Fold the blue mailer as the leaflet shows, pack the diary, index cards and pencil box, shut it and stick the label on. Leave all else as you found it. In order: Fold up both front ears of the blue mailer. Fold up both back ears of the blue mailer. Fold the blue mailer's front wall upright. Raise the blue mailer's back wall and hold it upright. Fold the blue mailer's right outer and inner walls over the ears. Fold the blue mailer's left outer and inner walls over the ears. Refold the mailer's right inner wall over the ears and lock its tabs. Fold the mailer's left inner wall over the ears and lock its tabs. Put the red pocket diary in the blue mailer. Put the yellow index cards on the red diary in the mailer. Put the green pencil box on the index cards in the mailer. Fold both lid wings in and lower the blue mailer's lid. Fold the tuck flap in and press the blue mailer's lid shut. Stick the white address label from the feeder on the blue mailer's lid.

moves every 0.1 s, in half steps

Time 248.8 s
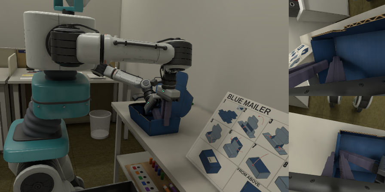C515 R530595492500600498457502590016e525509420 L529606495533563430473578557000e437547566

R499456502
R500452500
R503464495496500499500
R505486489486500495500
R505506489485500494500
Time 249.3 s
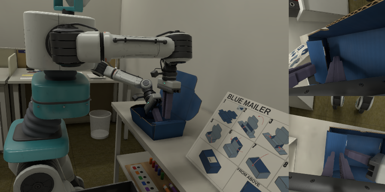C515 R531587490503600493457508590016e525504421 L528606495533563430473578557000e437547566

R502518494
R501524496498500499500
R502526494
R502528494
R502534494
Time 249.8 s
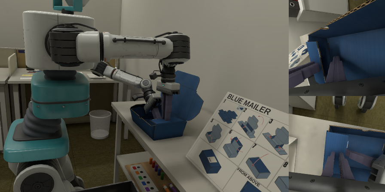C515 R531589490505600491457510590016e524505423 L528606495533563430473578557000e437547566

R503536492
R503536492
L502502501500500500500
hold
hold
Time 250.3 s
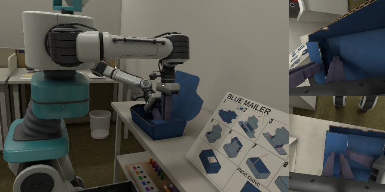C515 R531590490505599490457511590016e524506424 L528606495533563430473578557000e437547566

hold
hold
hold
hold
hold
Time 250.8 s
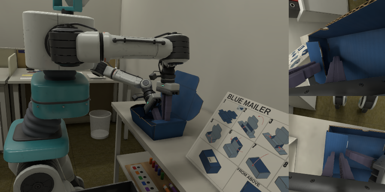C515 R531590490505599490457511590016e524506424 L528606495533563430473578557000e437547566

hold
hold
hold
hold
R501522496511498508500 L501498506511496505500
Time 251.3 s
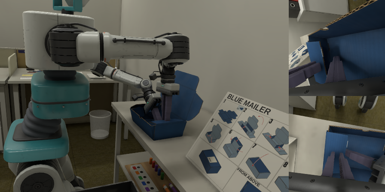C515 R531590490504600491457510590016e524506424 L528606495533564430473577558000e437547566

R500514500525496513500e516510440 L497494510522496511500e506480509
R500510500532496518500e517514424 L496492512527496514500e529450511
R501506498532498518500 L492494514530498516500
R501508498521500512500 L492492526533500516500
L486490530534500517500
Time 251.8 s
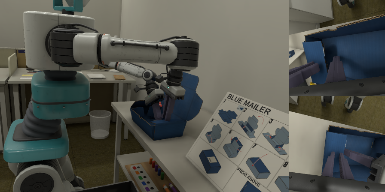C515 R531589490493599514456484589016e527508408 L526603500524584452462554576000e444535569

L482482539533500516500
L478474545532500518500
L476464551532500518500
L474458555533500516500
L474454555530500516500e516446499
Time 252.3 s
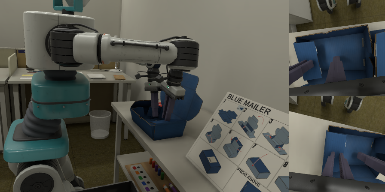C515 R531589490492599514456484589016e527508408 L519593513511598481456522587000e450521569

L476454551528502515500e515446496
L479458547527502514500
L479468539525508513500
L488484524514542508500
L498496506505582503500
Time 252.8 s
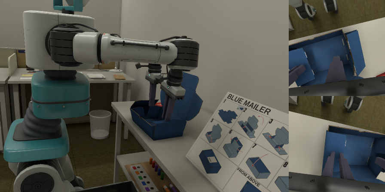C515 R531589490492599514456484589016e527508408 L514585523500600500477500597000e453511567

L502502501502600501500e505494496
L503502500500602500540
L500500500500602500540
L500500500500602500540
L500502500500602500540e500496500
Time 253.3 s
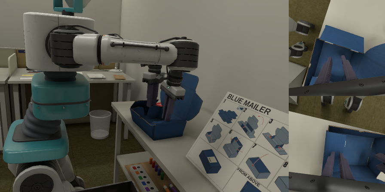C515 R531589490492599514456484589016e527509408 L514584523500600500560500580032e454511567

L499502504500596500540
L491504523500560500540
L480506542500520500538
L478506548
L480504542
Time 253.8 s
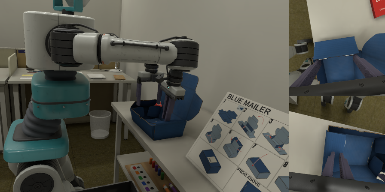C515 R531589490492599514456484589016e527508408 L510585532500600500590500544108e448511572

L489504526
hold
hold
hold
hold
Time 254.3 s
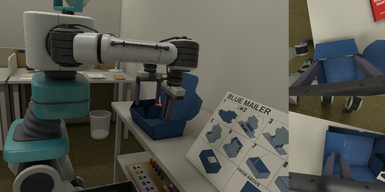C515 R531589490492599514456484589016e527508408 L509586534500600500589500545108e446511573

hold
hold
L502502501
hold
hold
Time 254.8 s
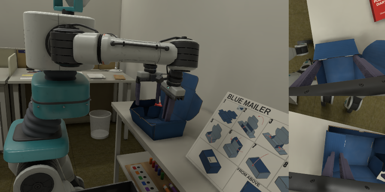C515 R531589490492599514456484589016e527508408 L509586534500600500589500545108e446511573

hold
L500512503
L498524506
R501506498 L498528506
R500504500 L499524502500500500492
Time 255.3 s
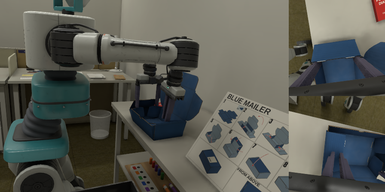C515 R531589491492599514456484589016e527508408 L509590535500600500589500545108e445513574

L501518498
L500518497500500500483e500498500
L501520496e500500500
L501520496500500500482
L499518494
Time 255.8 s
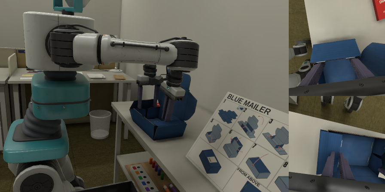C515 R530590490492599514456484589016e527509408 L509591534501600500589499545082e446513573

L499518494500500500492
L499520494
L499518494
L499518494
R502498501
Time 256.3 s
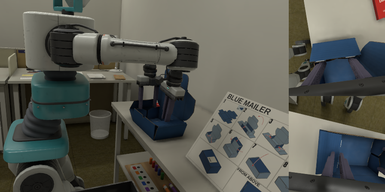C515 R530589490492599514456484589016e527509408 L510591533501600501589499545074e446513573

R502484497
R506464492500500500540
R513440475500500500540
R519424459503500502540
R523436457514500508540
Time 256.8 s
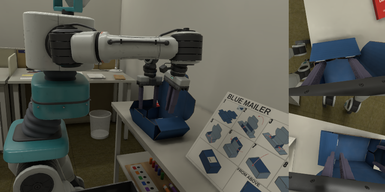C515 R533575484492598517456481588028e528503401 L510591533501600501589499545074e446513573

R519458462524500512540
R512482479517500510540
R506496495505500503540
R500502503500500500540
R500502503500500500540
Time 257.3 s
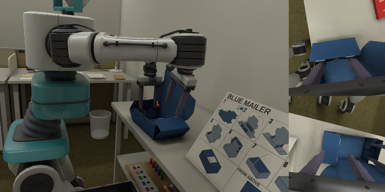C515 R535571480487595527458470586092e527504389 L510591533501600500589499545074e446513573

R502502501500500500523
hold
hold
hold
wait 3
R502502501499500502500
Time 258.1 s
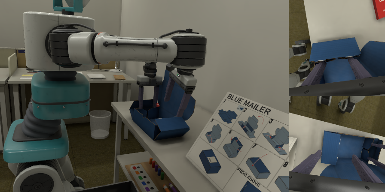C515 R535571480487596527458470586104e527504389 L510591533501600501589499545074e446513573

hold
R502502501
hold
hold
R507528493505500503500 L494518498
R512556484509500504500e496528470 L492518497
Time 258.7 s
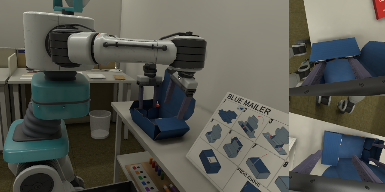C515 R536575479485595528458468585104e527506388 L510591533501600500589499545073e446513573

R510572485511500505500e495536472
R503572495513498506500e495542482
R497566508511500505500
R495552518509500504500
R486524527
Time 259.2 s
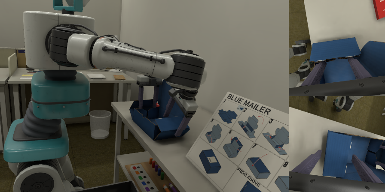C515 R536592480480591537459458581104e526516384 L510591533501600500589499545073e446513573

R484492533
R486480534
R486484530500500500466
hold
R499502504
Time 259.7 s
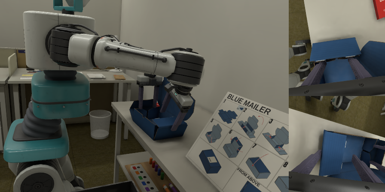C515 R533589486480591537459458581104e527515390 L510591533501600500589499545073e446513573

R496502509
R493500517498500499500
R494504513487500494480
R500510503475500487489
R499514502469500485500 L494518498
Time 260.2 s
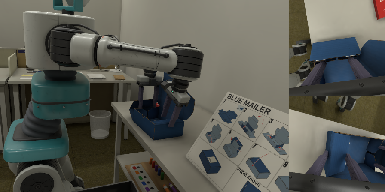C515 R532590488487596525457472586061e528513397 L509591533501600500589499545074e446513573

R500512500469500485491
R503512495470500484500
R503510495472500485500
R503506495481500492500
hold
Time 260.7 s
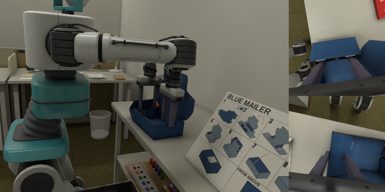C515 R532593486498600502455498589052e527508412 L509591533501600500589499545074e446513573

hold
hold
R500520503498500499500
R498538503497500498500
R499542502e497512518
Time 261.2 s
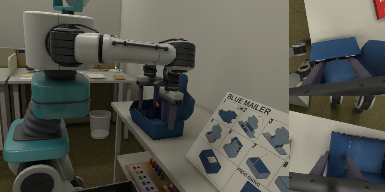C515 R532598487499600500455500589052e527510414 L509591533501600500589499545074e446513573

R502538501e498512506
R502534501
R500532500500500500490
R502518497500500500490
R506508492500500500474
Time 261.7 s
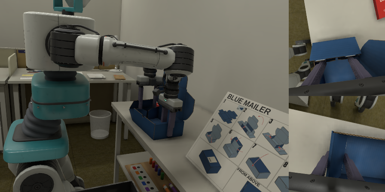C515 R533605486499600500455500589043e526513415 L509591533501600500589499545074e446513573

R507502490
R508500489500500500490
R509498487498500499471
R505498493500500500490
R505500493500500500473
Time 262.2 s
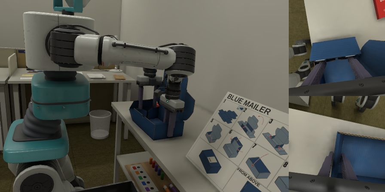C515 R534605483500600500455500589017e527513412 L509591533501600500589499545074e446513573

R505502493
hold
hold
hold
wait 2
R500508503
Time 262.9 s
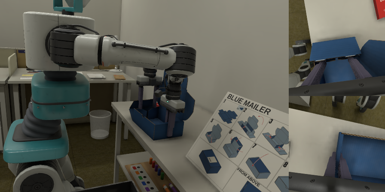C515 R535605482500600500455500589008e527513412 L509591533501600500589499545074e446513573

R500514503
R500522503
R500530503
R500536503
R500540503
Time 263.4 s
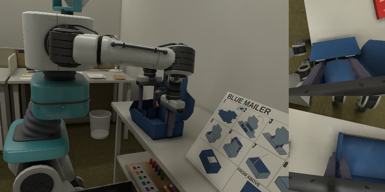C515 R535605482500600500455500589009e527513412 L509591533501600500589499545073e446513573

R500542503
hold
hold
hold
R500536500 L497520500
R501536498 L497524500
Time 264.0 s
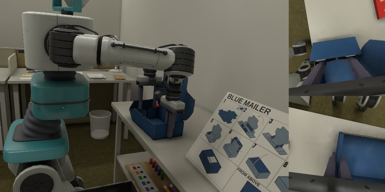C515 R535606482500600500455500589008e527514412 L509591533501600500589499545073e446513573

R502538497
R502540497
R503542495
R503544495
hold
